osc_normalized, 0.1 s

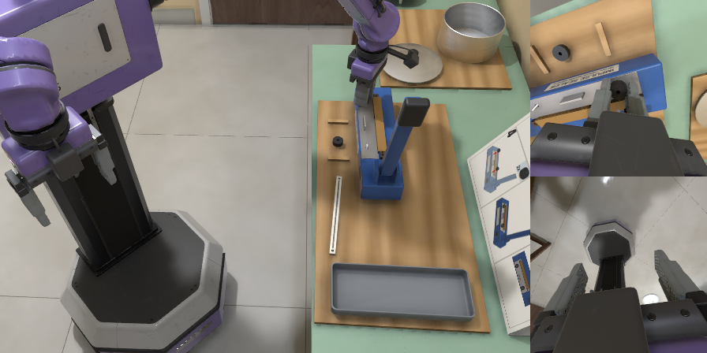R 395 -153 371, 0 0 -100, 0 -100 0, 94. L 366 535 89, 0 0 -100, -29 96 0, 23. Base. Camera 916 -250 957, -48 41 -78, 67 74 -3

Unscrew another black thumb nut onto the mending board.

[0.000, 0.000, 0.000, 0.000, 0.000, 0.000, -1.00, 0.000, 0.000, 0.000, 0.000, 0.000, 0.000, 0.20, 0.000, 0.000, 0.000]
